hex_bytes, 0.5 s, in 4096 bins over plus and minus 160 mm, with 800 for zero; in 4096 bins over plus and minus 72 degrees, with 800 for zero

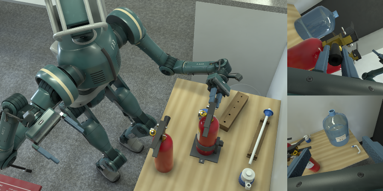R -312 834 451, 76 44 -47, -54 2 -84, 110. L 198 1043 728, -33 -1 -94, -61 -76 22, 24. Base. Camera 1321, -7 80 60, 100 9 0

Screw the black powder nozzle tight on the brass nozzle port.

8008008008008008000008017FB7FB7FB803E78FFF800800800
